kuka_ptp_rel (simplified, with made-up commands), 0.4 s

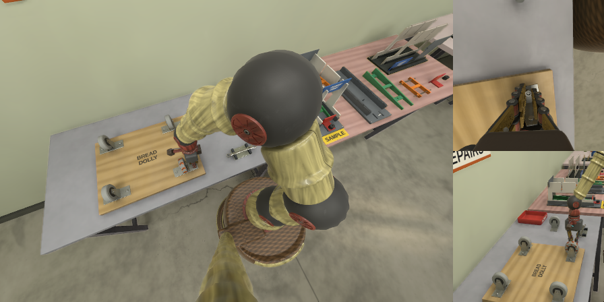R joints -36 -3 34 117 9 30 120, 348 258 51, -1 8 -100, -100 2 1, 12. Torso joints 239. Camera 33 178 800, 41 -13 -91, -29 -96 0

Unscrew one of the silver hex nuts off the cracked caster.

PTP_REL {A1 0.24, A2 -1.34, A3 2.02, A4 -1.15, A5 0.66, A6 0.44, A7 -51.11}
GRIP(0.0)
